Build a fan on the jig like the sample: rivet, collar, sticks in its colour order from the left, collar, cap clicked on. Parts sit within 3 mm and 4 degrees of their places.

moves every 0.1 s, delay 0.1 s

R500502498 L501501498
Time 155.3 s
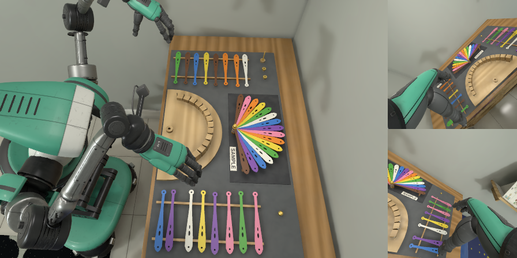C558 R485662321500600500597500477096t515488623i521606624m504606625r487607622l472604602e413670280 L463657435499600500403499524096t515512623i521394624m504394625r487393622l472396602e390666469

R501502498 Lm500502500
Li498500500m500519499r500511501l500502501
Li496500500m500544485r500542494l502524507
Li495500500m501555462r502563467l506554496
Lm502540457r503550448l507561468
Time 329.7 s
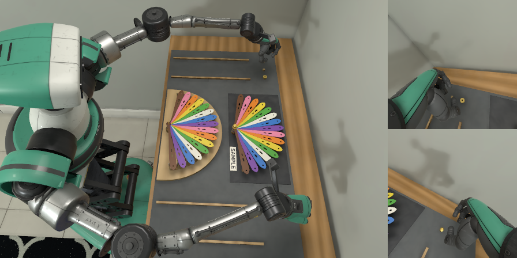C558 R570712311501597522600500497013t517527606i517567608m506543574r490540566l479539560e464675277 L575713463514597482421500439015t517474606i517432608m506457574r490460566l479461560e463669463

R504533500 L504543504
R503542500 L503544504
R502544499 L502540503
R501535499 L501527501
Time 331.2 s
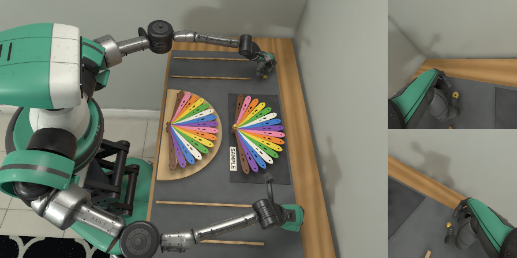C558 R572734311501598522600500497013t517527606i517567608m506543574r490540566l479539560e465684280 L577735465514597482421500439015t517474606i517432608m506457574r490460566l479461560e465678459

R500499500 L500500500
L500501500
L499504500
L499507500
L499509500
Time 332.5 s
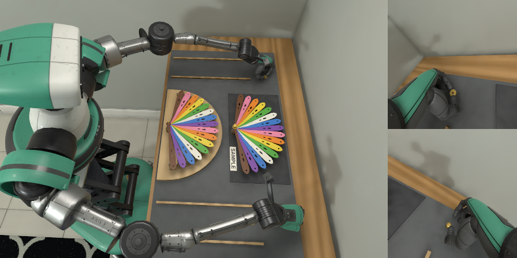C558 R572734311501598522600500497013t517527606i517567608m506543574r490540566l479539560e465684280 L577740464514597482421500439006t518469606i518439608m506457574r490460566l479461560e466679458

Lt500498500i501505500
Lt500501500i500501499
Lt500498499i500502498m500500498r500500498l500500498
Lm500500497r500500497
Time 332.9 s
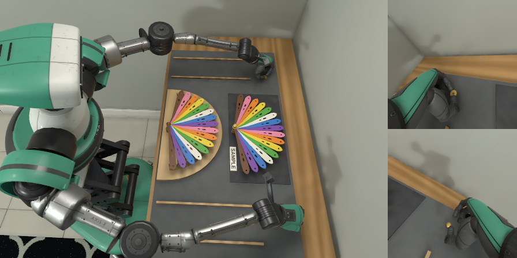C558 R572734311501598522600500497013t517527606i517567608m506543574r490540566l479539560e465684280 L577740464514597482421500439005t518469606i518441607m506457574r490460566l478461560e466679458

Lt500497499i500503499m500500497r500500497l501500497
Lm500500497r500500497
Lm500500497r500500497l501500498
Lm500500497l500500498
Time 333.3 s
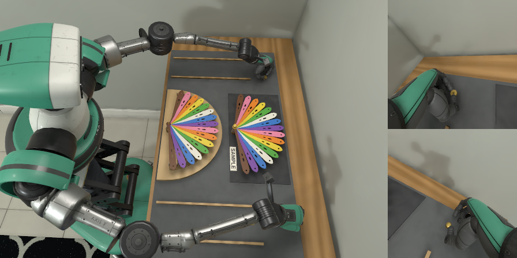C558 R572734311501598522600500497013t517527606i517567608m506543574r490540566l479539560e465684280 L577740464514597482421500439004t518468607i518441608m506456570r490460562l479461556e466679458

Lr500499498l500499498
hold
L500499500
L499496500
L498490499
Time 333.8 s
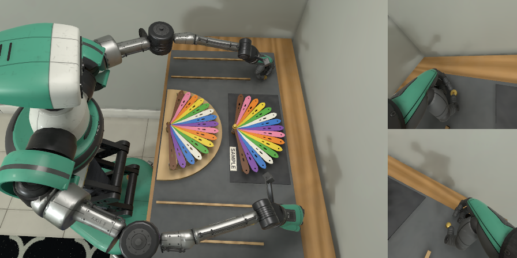C558 R572734311501598522600500497013t517527606i517567608m506543574r490540566l479539560e465684280 L577740464514597482421500439004t518468607i518441608m506456568r490459560l479460555e466679459

L491477495500504500500
L482464488500510500500
L469457480500517500500
L458459472500523501500
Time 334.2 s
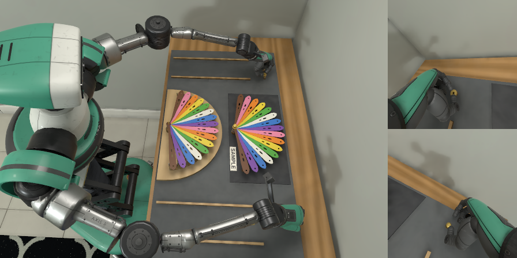C558 R572734311501598522600500497013t517527606i517567608m506543574r490540566l479539560e465684280 L572729461513597481416501446004t518468607i518441608m506456568r490459560l479460555e458673469

L450471466500527501500
L448483464500529501500
L447494464500530501500e466497525
L448498464499530501500e469498520
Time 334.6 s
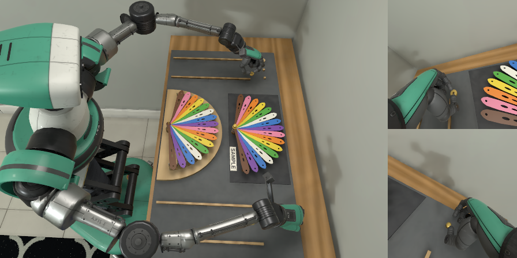C558 R572734311501597522600500497013t517527606i517567608m506543574r490540566l479539560e465684280 L552719448505598479402501479004t518468607i518441608m506456568r490459560l479460555e443671482

L448500463499529501500e470500517
L447500463499529501500e475501513
L447500463499530501500
L447500462499530501500
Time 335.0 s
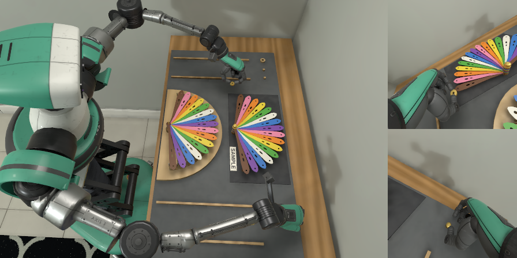C558 R572734311501598522600500497013t517527606i517567608m506543574r490540566l479539560e465685280 L531719433496598479402500519004t518468607i518441608m506456568r490459560l479460555e432671488

L448500462500529501500
L448501462500529500500
L447501463499530501500
L447500463499530501500
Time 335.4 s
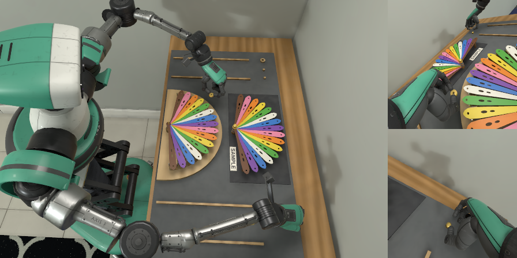C558 R572734311501598522600500497013t517527606i517567608m506543574r490540566l479539560e465684280 L509719418488598482417500556004t518468607i518441608m506456568r490459560l479460555e427672490

L447500462500529501500
L448500462500529501500
L449500464500528501500
L453500467499526501500e509498497
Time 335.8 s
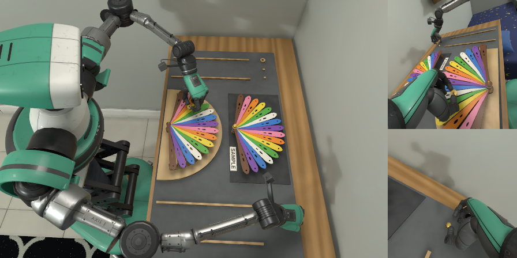C558 R572734311501598522600500497013t517527606i517567608m506543574r490540566l479539560e465684280 L488719404481598489446500584004t518468607i518441608m506456568r490459560l479460555e427672490

L465500475499520501500
L478500484500513501500
L488501492500506501500
hold
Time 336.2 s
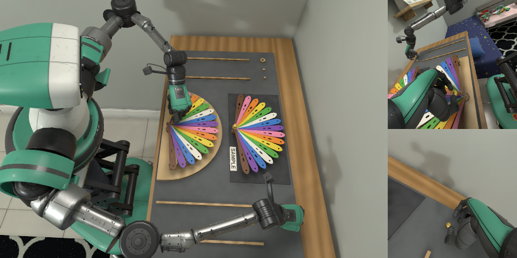C558 R572734311501598522600500497013t517527606i517567608m506543574r490540566l479539560e465684281 L475719395479597494469499595004t518468607i518441608m506456568r490459560l479460555e431672489

hold
hold
hold
L499500499
L498501498
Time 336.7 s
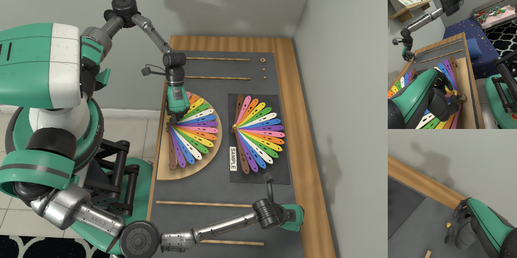C558 R572734311501598522600500497013t517527606i517567608m506543574r490540566l479539560e465684280 L475719394478597493469500595004t518468607i518441608m506456568r490459560l479460555e430672489

L497503497
L496505496
L496506497
L497506498
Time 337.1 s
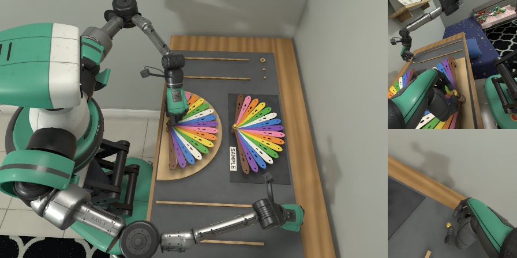C558 R572734311501598522600500497013t517527606i517567608m506543574r490540566l479539560e465684280 L473721393478597493469500595004t518468607i518441608m506456568r490459560l479460555e431672489

L499504500
L500503500
Lt499499499i501504498m500500499
hold
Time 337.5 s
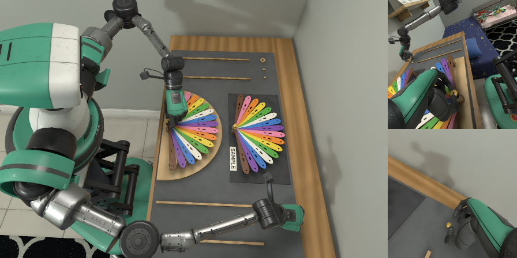C558 R572734311501598522600500497013t517527606i517567608m506543574r490540566l479539560e465684280 L473723393478597493469500595004t518468607i518441608m506456568r490459560l479460555e431672489

hold
R499500500 L500500500
R499502499 L500501500
R499506499 L500503500
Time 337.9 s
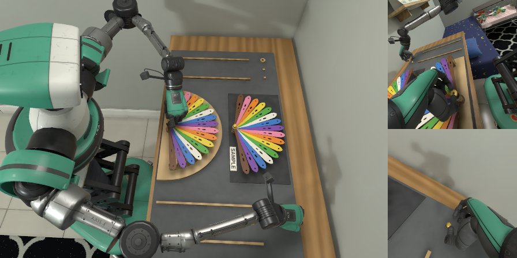C558 R572734310501598522600500497013t517527606i517567608m506543574r490540566l479539560e465684280 L473723393478597493469500595004t518468607i518441608m506456567r490459560l479460555e431673489

R499510499 L499505500
R499513500 L499506500
R499513500 L500506500
R500509500e501501501 L500506500
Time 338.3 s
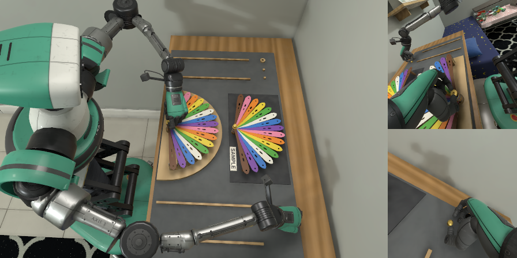C558 R572739310501598522600500496013t517527606i517567608m506543574r490540566l479539560e465687281 L473725393478597493469500595004t518468607i518441608m506456567r490459560l479460555e431673489

R500506500t500502500i500497500 L500505500i500503498
Rt501504500i501495500 L500503500t500500499i500501500
L500501500t500501500i500499500
Rt500503500i500495500 Lt500502500
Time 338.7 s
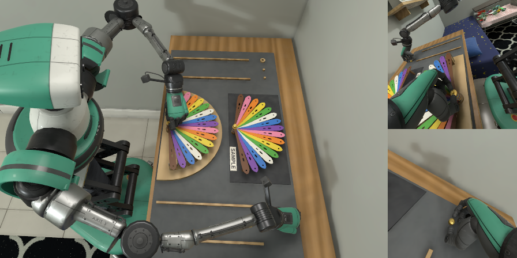C558 R572741310501598522600500496009t518530606i518564608m506543574r490540566l478539560e465686281 L473726393478597493469500595004t518468606i518441608m507457567r491459560l478460555e431674489

Rt500502500i500495500 Lt500502500i500497500
Rt500502500i500495500 Lt500505501i499494500m500500502r500500502l500500501
Rt500502500i500494500 Lt500505500i499492500m500500504r500501504l501501503
Rt500503500i500494500 Lm500500505r500501504l501501504
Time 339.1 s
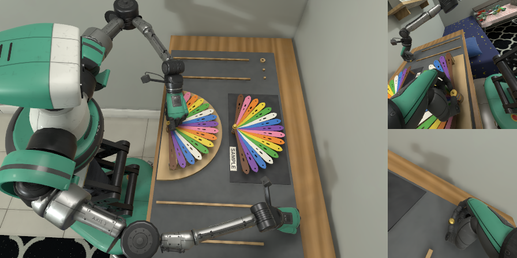C558 R572741310501598522600500496004t517532607i518559609m506543574r490540566l478539560e465686281 L473727393478597493469500595012t518473607i518435608m506457569r491459562l478460556e431674489

Rt500504500i500494500 Lm500500505r500500503
Rt500501500i500499499 Lr499500502l500500502
Rt501503498i501496497m500500498r500500499l500501499
Rt501503498m500500497r500500497l501501498
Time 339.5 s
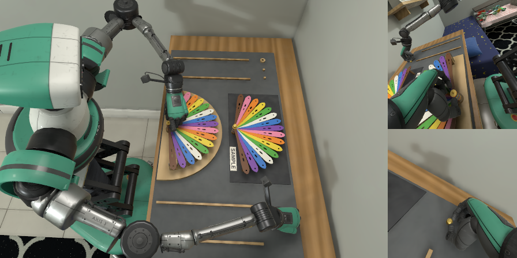C558 R572741310501598522600500496001t517533607i519555608m507544574r490540566l478539559e465686281 L473727393478597493469500595015t518475606i517432608m506457574r490460565l478461559e431674489

Rm500500497l501500497
Rt500502499i500498500m500500497r500500497l501500497
Rm500500497r500501498
Rt500501501i500500501m500500503r500500503l500500503 L499497500
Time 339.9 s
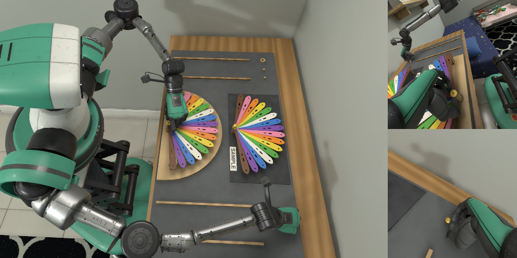C558 R572741310501598522600500496000t518536605i519552607m507544570r490540562l479539556e465686281 L473727393478597493469500595015t518475606i517432608m506457574r490460565l478461559e431674489

Rt500504501i500499501 L500493500
L501481501
Rt500505500 L502471505500498499500
R499497500t500505500 L506467516500494498500
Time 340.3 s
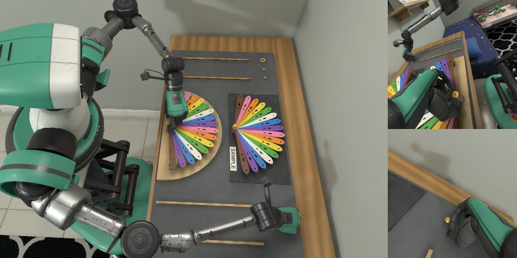C558 R572741310501598522600500496000t518539607i519552608m507544574r490540566l479539560e465686281 L474720394479597493468500595015t518475606i517432608m506457574r490460565l478461559e430672489

R498492501t500502499i501497498l500500499 L512472529501489498500
R493479505t500502498i501496498m500500497r500500497l500500498 L519483542502485497500
R486466511500499500500t500502498l500500497 L523493552502481496500
R481466515500498500500i500497498m500500497r500500497 L521498546502483496500
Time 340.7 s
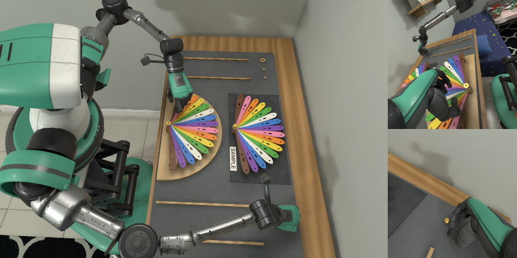C558 R569733312501598522600500497000t518540606i520551608m507544572r490540564l479539558e463684276 L481712409485598491450500586015t518475606i517432608m506457574r490460565l478461559e417670493

R486480511m500500497r500500497l501501498 L511499525
Rm500500497r500501498l501501498 L503500507501497500500
Rm500500497r500501498l500501498
Rt500502499
